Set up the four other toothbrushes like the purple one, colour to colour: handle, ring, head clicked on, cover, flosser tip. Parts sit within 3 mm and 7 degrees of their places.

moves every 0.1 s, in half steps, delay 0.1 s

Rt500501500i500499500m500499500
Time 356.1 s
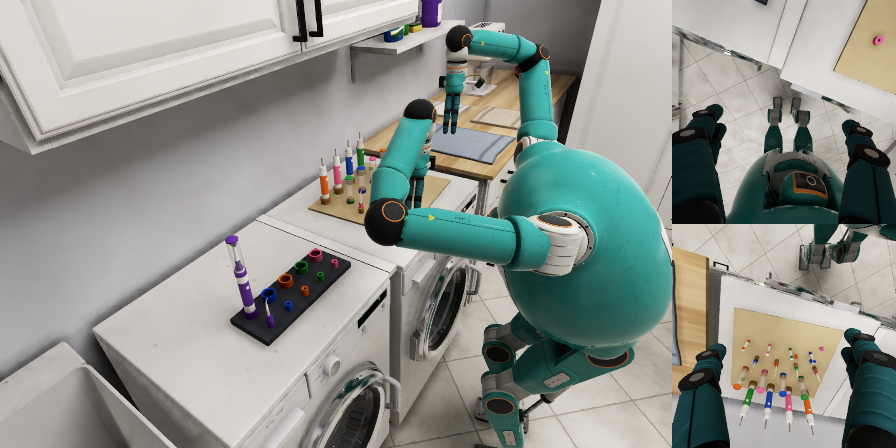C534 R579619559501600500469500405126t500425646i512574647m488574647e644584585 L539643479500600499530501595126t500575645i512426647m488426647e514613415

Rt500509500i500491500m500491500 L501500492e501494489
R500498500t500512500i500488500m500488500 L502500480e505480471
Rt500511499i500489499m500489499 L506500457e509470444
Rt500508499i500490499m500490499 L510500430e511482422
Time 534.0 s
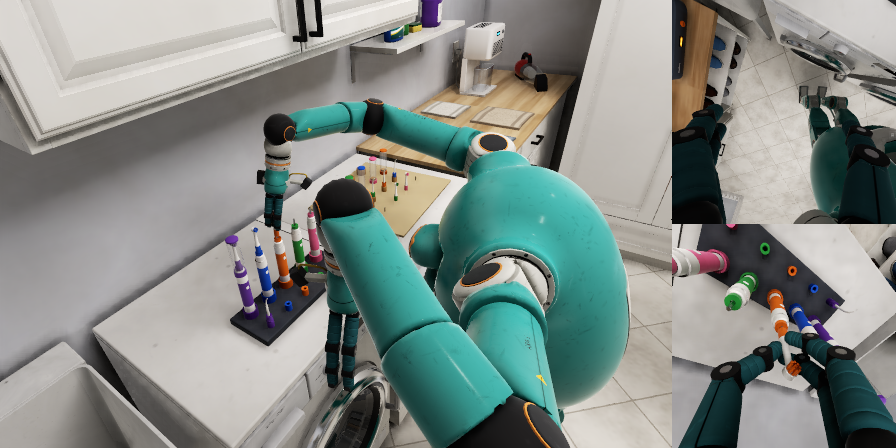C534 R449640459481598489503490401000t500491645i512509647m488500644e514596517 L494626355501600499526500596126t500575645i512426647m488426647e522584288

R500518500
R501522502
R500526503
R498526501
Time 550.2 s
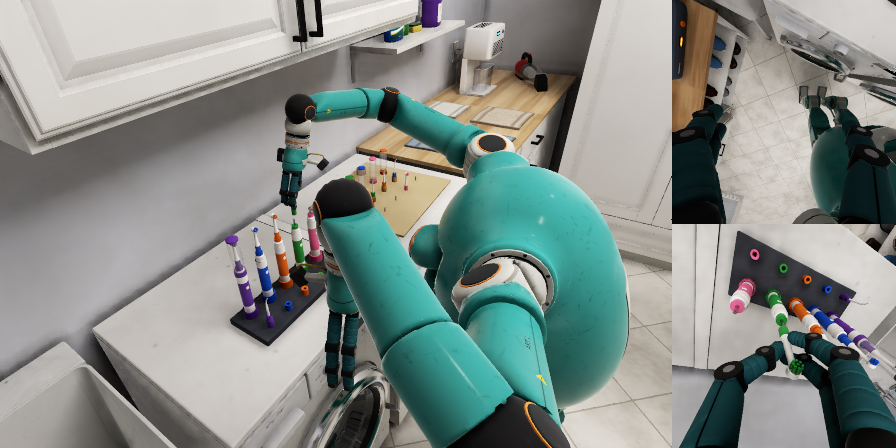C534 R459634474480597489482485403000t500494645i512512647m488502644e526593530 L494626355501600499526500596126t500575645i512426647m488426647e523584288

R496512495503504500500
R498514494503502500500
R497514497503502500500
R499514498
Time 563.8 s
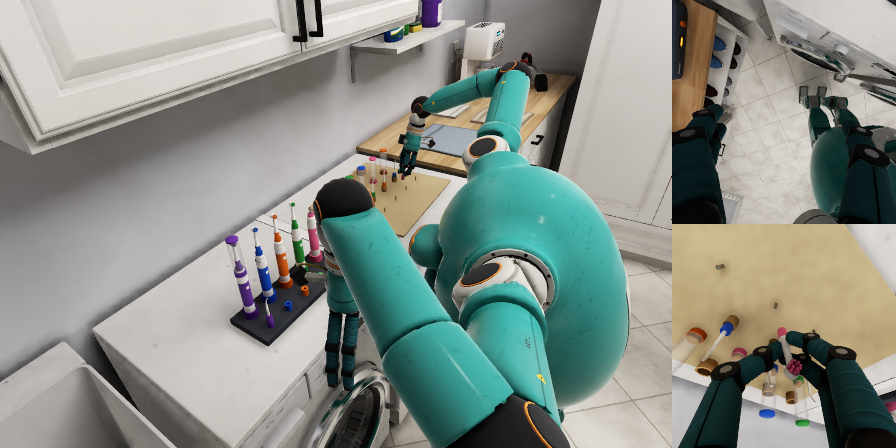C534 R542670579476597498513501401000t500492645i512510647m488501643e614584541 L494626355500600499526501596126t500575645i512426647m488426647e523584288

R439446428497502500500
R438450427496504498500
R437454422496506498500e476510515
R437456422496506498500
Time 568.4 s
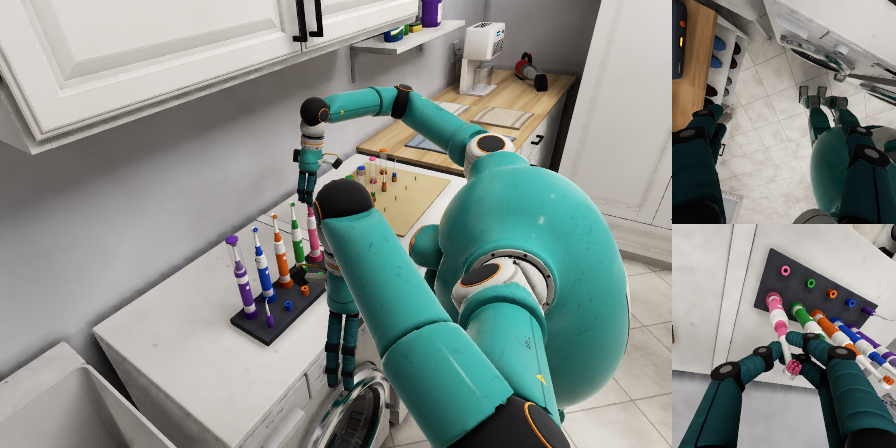C534 R468640486483598491483488402000t500492645i512510647m488501643e536595539 L494626355501600499526500596126t500575645i512426647m488426647e523584288

R501522502
R501526502
R501526502
hold
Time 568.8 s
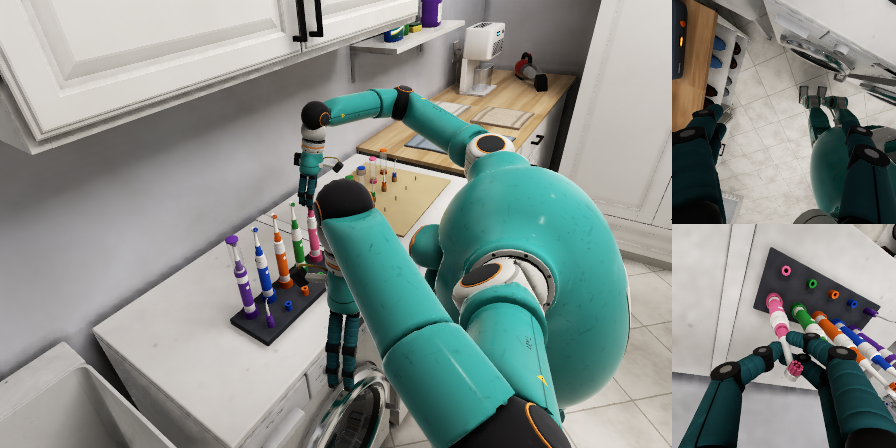C534 R468643486482598491483488402000t500492644i512510647m488501643e536596539 L494626355501600499526500596126t500575645i512426647m488426647e523584288

Rt500510496i500488496
R498512501
R498504501
R500498500
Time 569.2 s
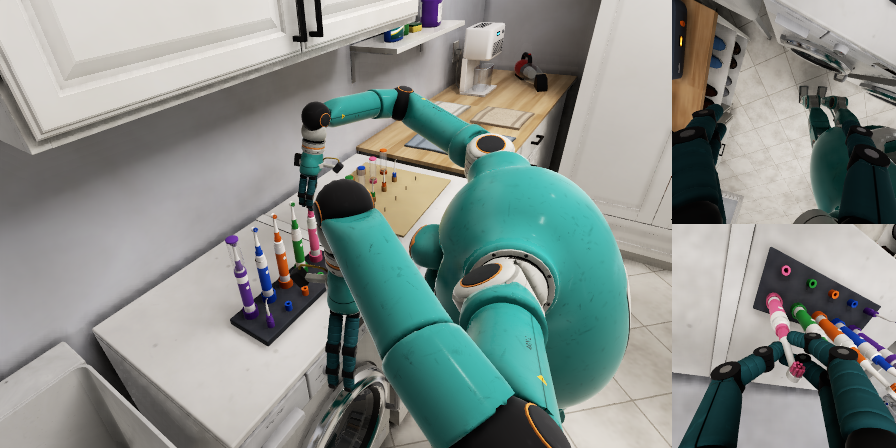C534 R468643486483598491483488402000t500493644i512511647m488501644e536596539 L494626355501600499526500596126t500575645i512426647m488426647e522584289

R500494500
R500496500500498500500
R500500500
R500504500
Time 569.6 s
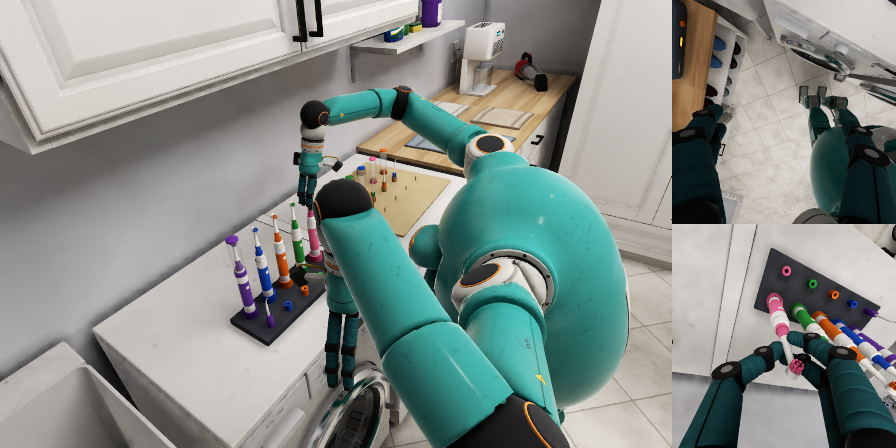C534 R468642486483598491484488402000t500493644i512511648m488501644e536596539 L494626355501600499526500596126t500575645i512426647m488426647e523584289

R500504500t500510495i500486494m500496499
R500504500
hold
R500504500
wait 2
Rt500505498i500493498m500498499
R500502500t500499500i500499500m500499500
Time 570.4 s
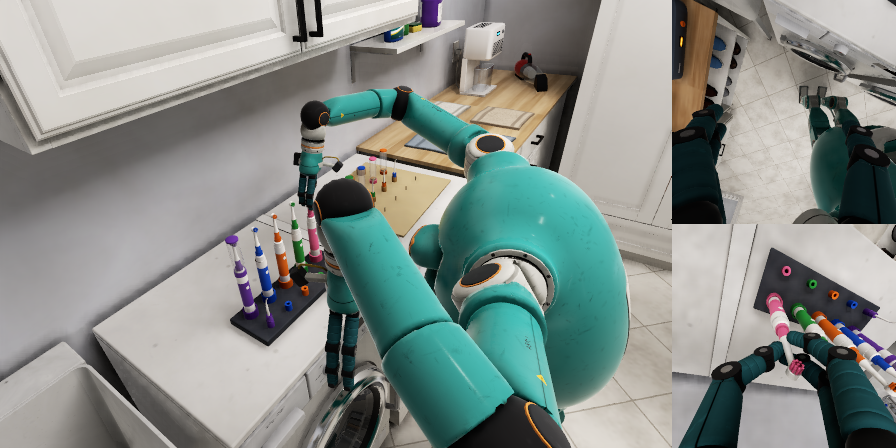C534 R468642486483598490484488402000t500493644i512511648m488501644e536596539 L494626355501600499526500596126t500575645i512426647m488426647e523584288

Rt500498500i500501500m500502500
Rt500498500i500503500m500503500
Rt500497500i500504500m500505500
Rt500492500i500508499m500512501
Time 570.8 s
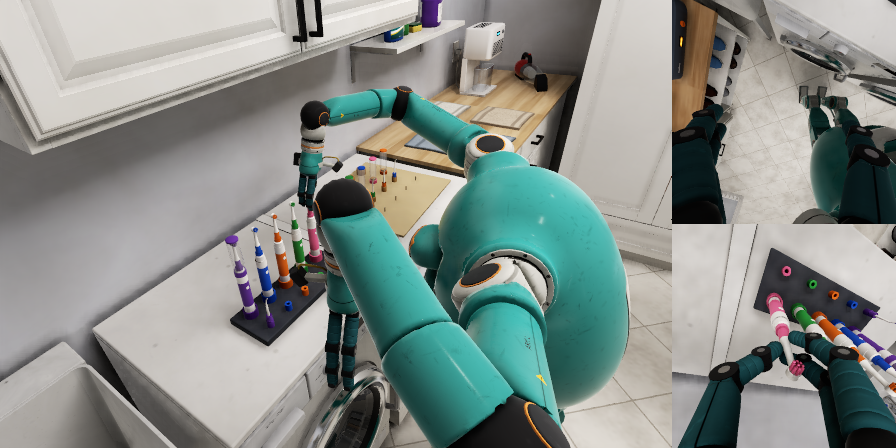C534 R468642486483598491484488402002t500490645i512514648m488503644e536596539 L494626355501600499526500596126t500575645i512426647m488426647e523584288

Rt500486500i500511499m500517502
Rt500489501i500507499m500515502
Rm500510502
Rm500505501
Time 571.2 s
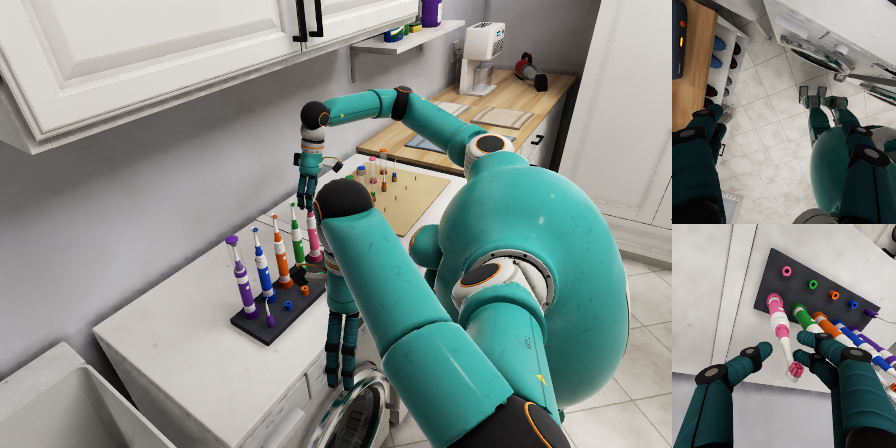C534 R468642486483598491484488402026t500478645i512522647m488519646e536596539 L494626355501600499526500596126t500575645i512426647m488426647e523584288

hold
hold
R500488500t500493500i500506500m500508500
R500472500
R500446500
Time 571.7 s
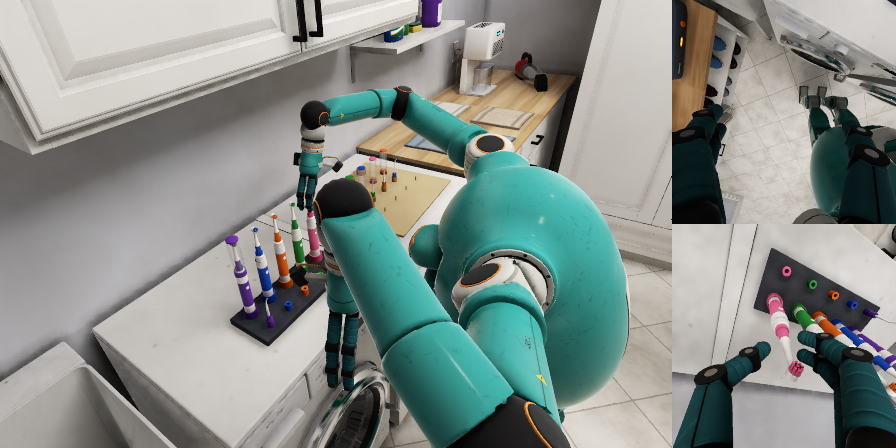C534 R468642486483598491484488402031t500475646i512524647m488523647e536595539 L494626355501600499526500596126t500575645i512426647m488426647e523584288

R501428502
R504428505
R506444513e509470495
R514458533
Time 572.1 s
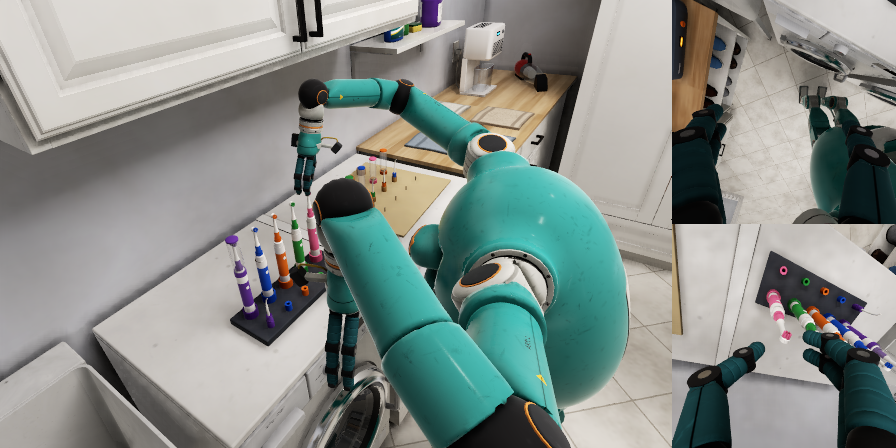C534 R468628487483598491484488402042t500470646i512529647m488529647e536590537 L494626355501600499526500596126t500575645i512426647m488426647e523584288

R523470554500498500500
R532486577503496503500
R540496594503494507500
R542508597504490512500
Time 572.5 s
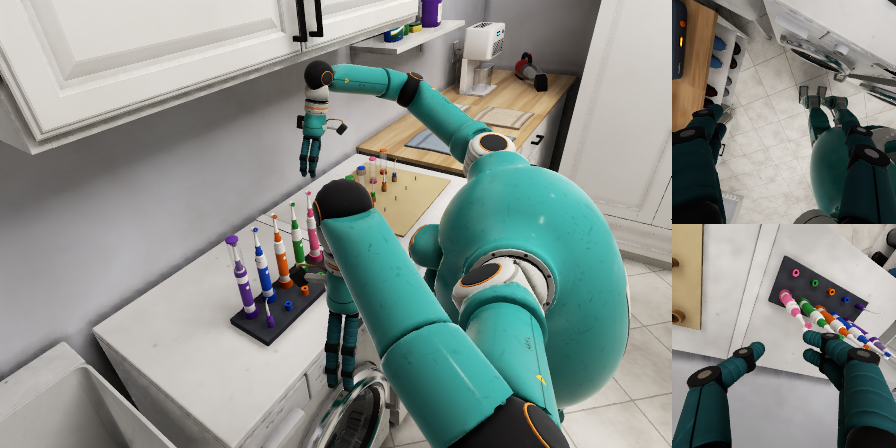C534 R474621501482598491486489402042t500470646i512529647m488529647e549588544 L494626355501600499526500596126t500575645i512426647m488426647e523584288

R542518597506488513500
R541526598507484515500
R540532597508482519500
R540536594508480522500
